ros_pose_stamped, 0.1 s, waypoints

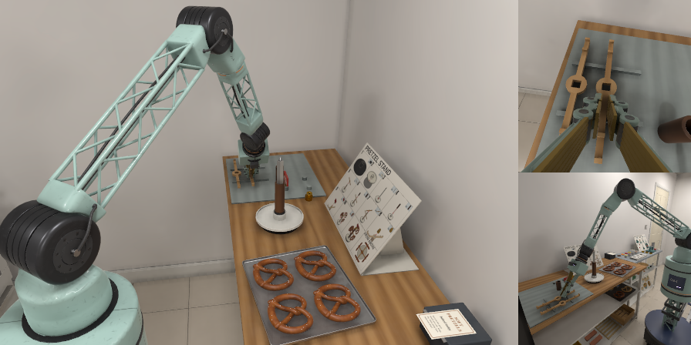R 887 -497 46, 61 -1 -79, 0 -100 1, 10. Base. Camera -647 -336 862, 88 -11 -47, -14 -99 -2
pose: {position: {x: 0.8867, y: -0.4972, z: 0.0463}, orientation: {x: 0.947, y: 0.000, z: 0.323, w: 0.003}}
gripper: {position: 0.0105}
base: {forward: 0.0000, left: 0.0000, turn_left: 0.000}

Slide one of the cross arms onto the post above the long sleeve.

pose: {position: {x: 0.8753, y: -0.4996, z: 0.1050}, orientation: {x: 0.948, y: -0.004, z: 0.320, w: -0.001}}
gripper: {position: 0.0001}
base: {forward: 0.0001, left: 0.0000, turn_left: 0.000}
